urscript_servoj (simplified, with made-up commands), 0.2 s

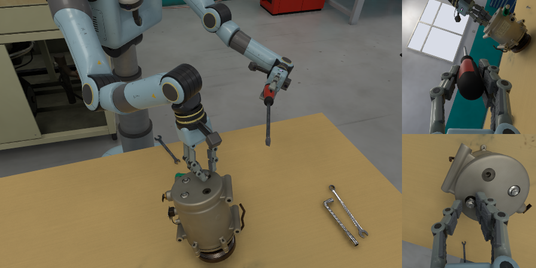R joints 46 27 76 23 -105 -158, 611 -452 239, 29 -3 -96, -47 -87 -12, 23. L joints 55 -9 21 97 -78 -4, 639 -83 253, 11 -98 14, -22 -17 -96, 30. Torso joints 461. Camera 851 -938 824, -35 67 -65, 88 47 1
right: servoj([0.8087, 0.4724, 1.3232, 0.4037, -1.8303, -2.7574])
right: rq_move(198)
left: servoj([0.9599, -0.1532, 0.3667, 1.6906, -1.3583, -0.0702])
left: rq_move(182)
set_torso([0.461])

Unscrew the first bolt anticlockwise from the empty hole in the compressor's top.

right: servoj([0.8075, 0.4716, 1.3229, 0.4012, -1.8252, -2.7426])
right: rq_move(192)
left: servoj([0.9600, -0.1533, 0.3659, 1.6934, -1.3593, -0.0718])
left: rq_move(253)
